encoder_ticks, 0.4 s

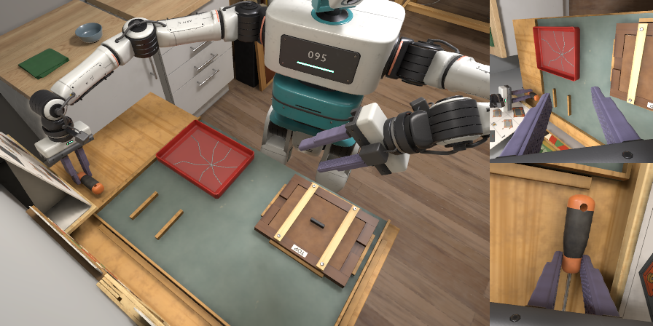R joints 95 50 -105 43 -80 75 -87, 596 -536 31, 16 -2 -99, 97 -18 16, 26. L joints 120 56 -99 105 140 -67 47, 421 93 273, 0 -71 -71, 0 71 -71, 58. Torso joints 375. Base. Camera 840 149 798, -52 -28 -81, -44 90 -2
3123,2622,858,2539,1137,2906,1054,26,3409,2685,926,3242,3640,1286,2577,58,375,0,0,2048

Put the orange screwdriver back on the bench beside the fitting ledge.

3110,2618,860,2531,1139,2896,1050,0,3409,2685,926,3242,3640,1286,2577,58,375,0,0,2048
